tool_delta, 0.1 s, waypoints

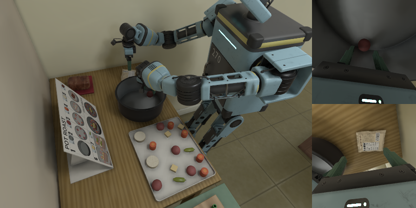R -119 680 989, 0 100 0, -19 0 98, 110. L 22 751 826, 17 94 30, -87 0 49, 56. Base. Camera 808, 6 72 69, 100 -8 0

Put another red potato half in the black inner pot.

R500500500 L504493445501508502500 B500500500
